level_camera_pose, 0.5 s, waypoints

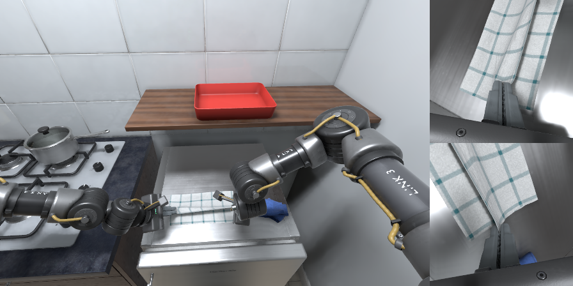R 85 619 385, -3 87 49, 13 -48 87, 2. L -155 619 373, 47 72 51, 19 48 -86, 2. Base. Head -4 39. Camera 1504, 0 63 78, 100 0 0
R521655346497587549513452587002 L461655343547572551519548414002 B500500500 E500500

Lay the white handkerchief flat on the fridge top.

R522658343498588547512453588000 L461657340547573550519546414000
